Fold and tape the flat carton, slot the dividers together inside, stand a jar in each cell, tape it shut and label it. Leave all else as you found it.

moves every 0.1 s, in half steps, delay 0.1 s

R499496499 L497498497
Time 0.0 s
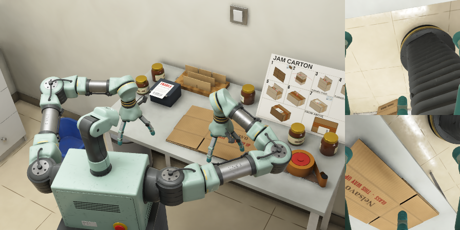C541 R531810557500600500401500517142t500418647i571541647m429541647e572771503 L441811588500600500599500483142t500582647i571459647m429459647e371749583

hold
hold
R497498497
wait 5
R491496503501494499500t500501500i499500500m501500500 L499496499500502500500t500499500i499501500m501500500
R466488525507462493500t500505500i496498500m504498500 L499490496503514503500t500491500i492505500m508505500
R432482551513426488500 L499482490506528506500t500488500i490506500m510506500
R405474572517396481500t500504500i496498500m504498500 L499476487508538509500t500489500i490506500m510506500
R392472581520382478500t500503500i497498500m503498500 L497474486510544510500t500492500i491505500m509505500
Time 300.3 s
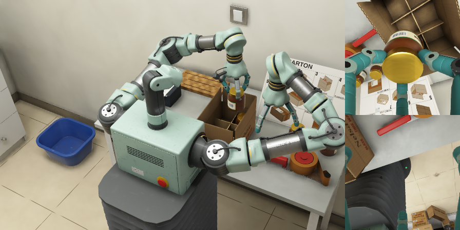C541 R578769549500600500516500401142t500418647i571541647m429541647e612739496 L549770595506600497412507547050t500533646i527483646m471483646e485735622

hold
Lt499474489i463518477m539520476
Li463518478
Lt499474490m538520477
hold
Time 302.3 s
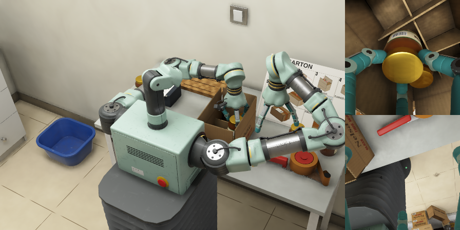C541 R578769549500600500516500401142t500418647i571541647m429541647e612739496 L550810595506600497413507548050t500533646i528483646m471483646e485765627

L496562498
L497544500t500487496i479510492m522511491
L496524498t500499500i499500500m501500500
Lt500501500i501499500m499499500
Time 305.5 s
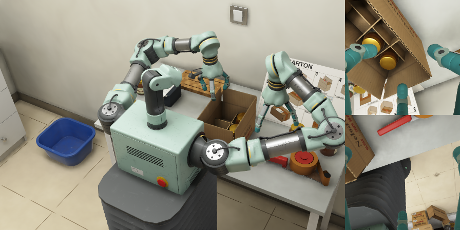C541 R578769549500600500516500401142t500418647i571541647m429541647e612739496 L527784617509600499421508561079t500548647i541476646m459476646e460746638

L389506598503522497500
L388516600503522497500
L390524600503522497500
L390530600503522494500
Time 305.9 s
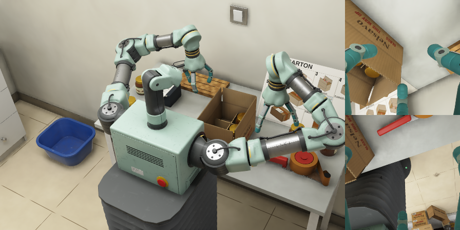C541 R578769549500600500516500401142t500418647i571541647m429541647e612739496 L510785632511599499429509570080t500548647i541476646m459476646e440747643

L392532598503522494500
L392534598503522494500
L392534598503520494500
L392534601503520494500
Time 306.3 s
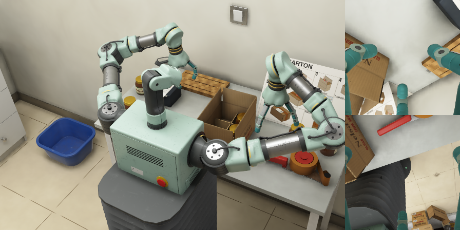C541 R578769549500600500516500401142t500418647i571541647m429541647e612739496 L494790648514599498439510578080t500548647i541476646m459476646e420751644

L392534601503522494500
L393534600503522494500
L392534598503522494500
L392534598504522496500
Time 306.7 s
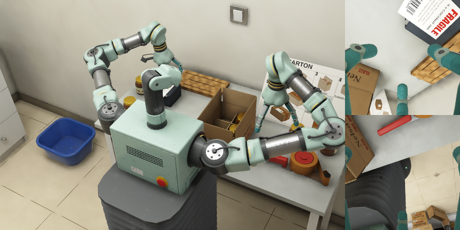C541 R578769549500600500516500401142t500418647i571541647m429541647e612739496 L478796664517598497448511585080t500548647i541476646m459476646e405754641

L392534598504522496500
L392534598504522496500
L395534598503522494500
L393534600503522494500
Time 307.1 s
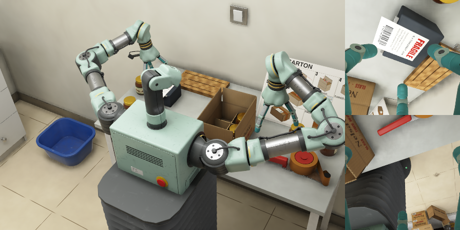C541 R578769549500600500516500401142t500418647i571541647m429541647e612739496 L461802679520598497459511591080t500548647i541476646m459476646e396756638

L395534598503522494500
L398532593504520496500
L425522566504514496500
L455512537
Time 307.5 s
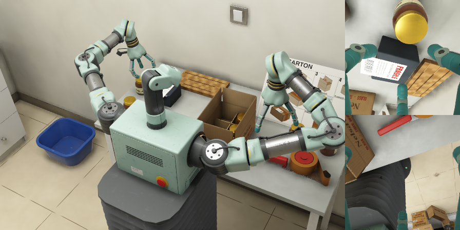C541 R578769549500600500516500401142t500418647i571541647m429541647e612739496 L445807695522597495470512595080t500548647i541476646m459476646e394757638

L483502514503504500500
L496498501
hold
hold
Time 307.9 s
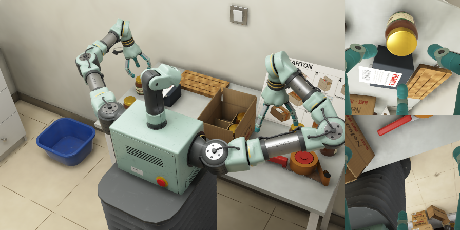C541 R578769549500600500516500401142t500418647i571541647m429541647e612739496 L442808698523597496472511596080t500548647i541476646m459476646e395758638

hold
hold
hold
L503496497
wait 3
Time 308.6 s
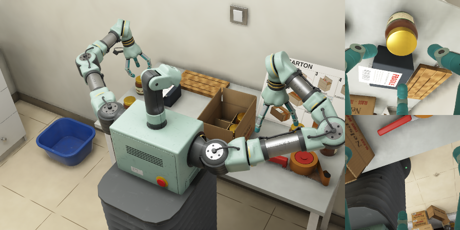C541 R578769549500600500516500401142t500418647i571541647m429541647e612739496 L442808698523597496472510596080t500548647i541476646m459476646e395758638

hold
L494534497t500497500i496502500m504503500
L492570497t500486498i483510497m517510497
L490592496t500495500i494504500m506504500
L492586497t500484497i482511496m518510496
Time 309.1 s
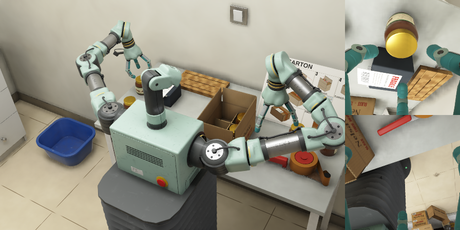C541 R578769549500600500516500401142t500418647i571541647m429541647e612739496 L442812698523597496472510596070t500544646i537478646m463479646e395760638

L496558496t500497501i499501501m501501501
Lt500497501i498501501m502501501
L499514496500500500500t500498500i496502500m504502500
L499504499t500496499i494503499
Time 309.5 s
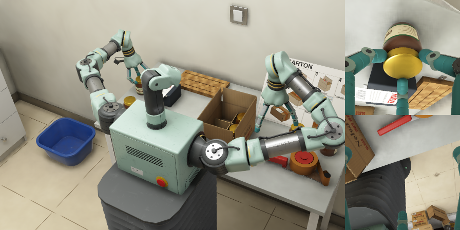C541 R578768549500600500516500401142t500418647i571541647m429541647e612739496 L441822698523597496472510596051t500535646i529483646m472484644e394765638

L499466499
L499422499
L502380496
L506358489501502501500t500496500i494503499m505503500
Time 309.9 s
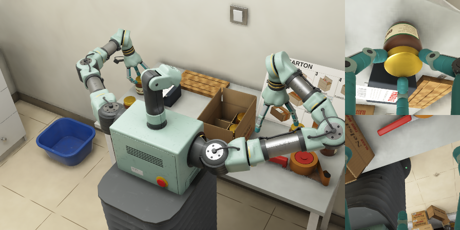C541 R578769550500600499516499401142t500418647i571541647m429541647e612739496 L441819698523597495472511595047t500533646i527485646m474485645e394763638

L519366471501508501500t500495499i494503499m506503499
L535386453500514500500t500500501i504498502m496498502
L554414435500522500500i505497502
L546448444499520501500
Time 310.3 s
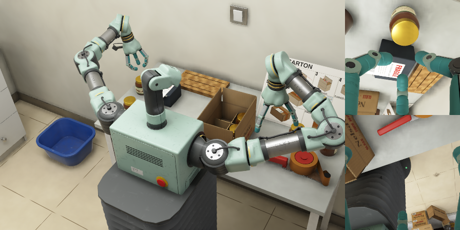C541 R578768549500600500516500401142t500418647i571541647m429541647e612739496 L443799695523597496475510596036t500529645i521488645m479488645e394753637

hold
hold
L502494493
hold
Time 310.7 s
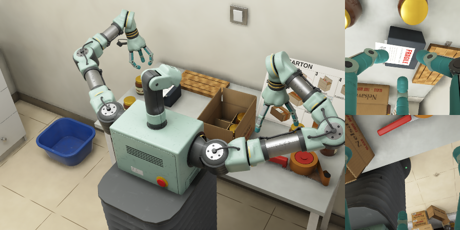C541 R578769549500600500516500401142t500418647i571541647m429541647e612739496 L449793688522597493483511598046t500531646i527485646m473485646e395750637

hold
L484528515500494500500t500508500i506496500m494496500
L471558533500488500500t500516500i514492500m487492500
L457586550500482500500t500516500i514492500m486492500
L454590553501480499500
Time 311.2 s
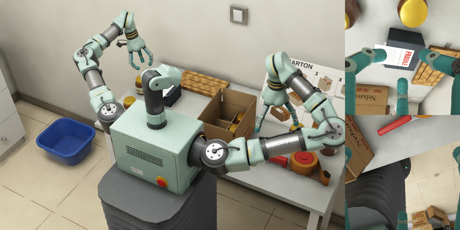C541 R578769549500600500516500401142t500418647i571541647m429541647e612739496 L448796690522597493481511598058t500538646i532482647m468482647e395752637

L464568537
L478538521m498499500
hold
hold
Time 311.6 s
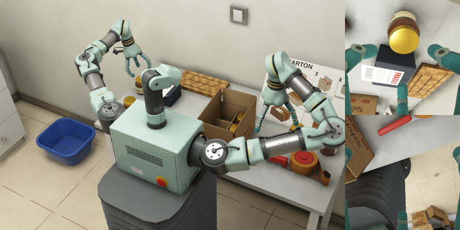C541 R578769550500600500516500401142t500418647i571541647m429541647e612739496 L442808697523597495473511596079t500548646i541476646m459476647e395758638

hold
hold
L499536499t500497500i498501500m503501500
L499570499t500491499i489506498m511506498
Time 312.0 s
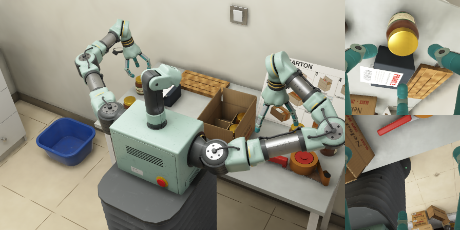C541 R578769549500600500516500401142t500418647i571541647m429541647e612739496 L441808697523597496473511596080t500548646i541476646m458476647e395758638

L497592497t500497500i498501500m502501500
L499584499t500491499i488507498m511507498
L499556499t500498501i498501501m502501501
L500528497500498500500t500490501i492505501m508505501
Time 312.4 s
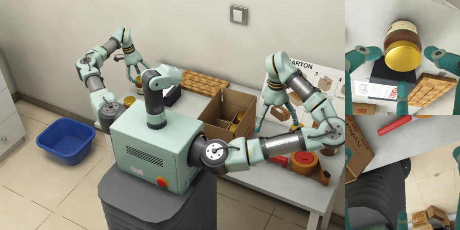C541 R578769549500600500516500401142t500418647i571541647m429541647e612739496 L441820698523597496473511596067t500542646i535479646m464479646e394764638

Lt500491499i489506498m511506498
Lt500478493i474515489m527516489
Lt500469485i462522476m539523475
Lt500469485m540522475
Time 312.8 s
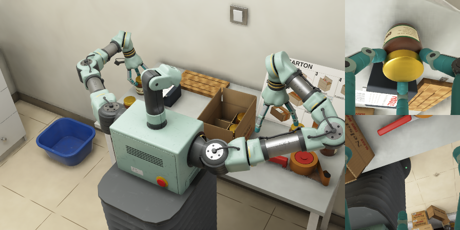C541 R578769549500600500516500401142t500418647i571541647m429541647e612739496 L441824698523597496472511596053t500535646i529483646m469482646e394765638

Lt500471486i463522476m539522476
hold
Lt500472487i462522475
hold
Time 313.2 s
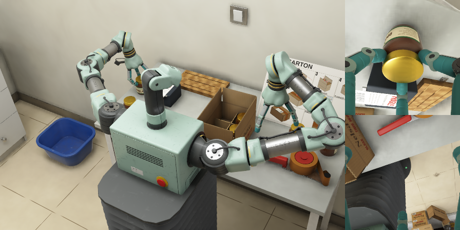C541 R578769549500600500516500401142t500418647i571541647m429541647e612739496 L441824698523597496472511596051t500533645i529483646m470482645e394765638

hold
L497484497
L497464497
L499422499
L503382497
L510356487
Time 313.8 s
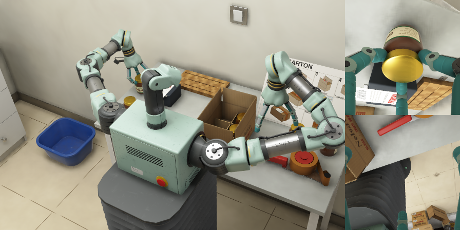C541 R578769550500600499516499401142t500418647i571541647m429541647e612739496 L441820698522597495472511595051t500533645i529484646m471482645e394764638

L519356474500504500500
L536376451500514500500i461519475m536524477
L555400430500526500500
L574426410500534500500
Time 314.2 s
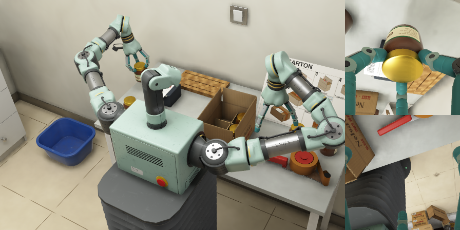C541 R578769549500600500516500401142t500418647i571541647m429541647e612739496 L443800695523597495474511596051t500533645i529484646m471482645e395754637

L587440394500538500500
L594450385500540500500
L596452380500542500500
L596454380499542499500
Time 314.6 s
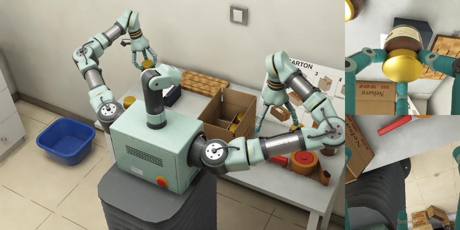C541 R578769550500600500516499401142t500418647i571541647m429541647e612739496 L455790681521597491492510599051t500533645i529484646m471483645e395749637

L596452380499542499500
L596452380499540499500
L596452380500540500500
L596454380500540500500
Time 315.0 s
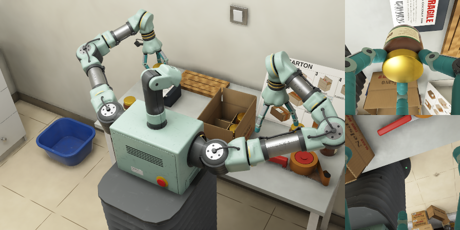C541 R578769549500600500516500401142t500418647i571541647m429541647e612739496 L470783663519597487515511598051t500533645i529484646m471483645e400746638

L596454380500542500500
L596454380499542499500
L596454380499542499500
L596456380499540499500
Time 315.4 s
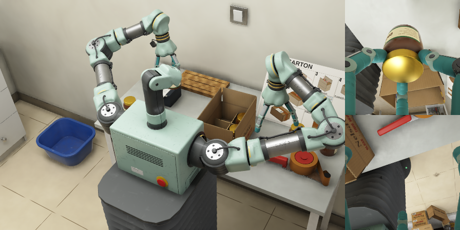C541 R578769549500600500516500401142t500418647i571541647m429541647e612739496 L486777644515597483536510593051t500533645i529484646m471483645e411742641

L596458380499540499500
L596464380500536500500
L596470380500532500500
L594478379500522500500
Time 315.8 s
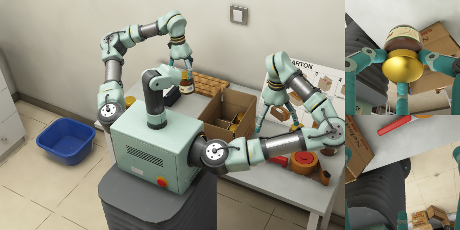C541 R578769549500600500516500401142t500418647i571541647m429541647e612739496 L501771626511597480555511583051t500533645i529484646m471483645e428737642

L596486378499516499500
L596494378499512499500
L596498378499510499500
L596500378499508499500
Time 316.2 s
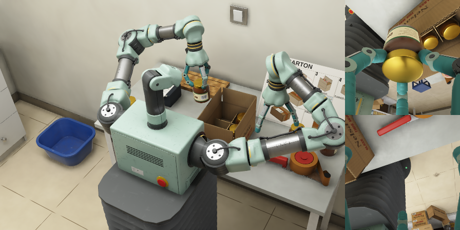C541 R578769549500600500516500401142t500418647i571541647m429541647e612739496 L516769607509597479564511576051t500533645i529484646m471483645e448735639

L596500378499508499500
L596500378499508499500
L592500382499508499500e624504436
L565500412
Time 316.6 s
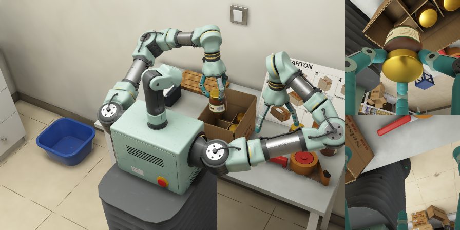C541 R578769549500600500516500401142t500418647i571541647m429541647e612739496 L532769589508597478567511573051t500533645i529484646m471483645e468734632

L536498448
hold
Lt500472488i461519475
hold
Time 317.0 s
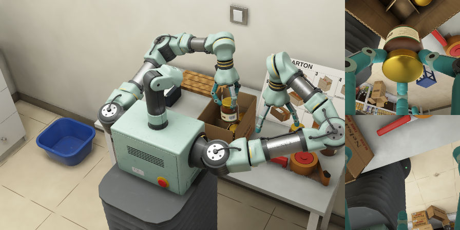C541 R578769549500600500516500401142t500418647i571541647m429541647e612739496 L541770578507597478569511572051t500533645i528484646m470483645e479735626

hold
hold
hold
hold
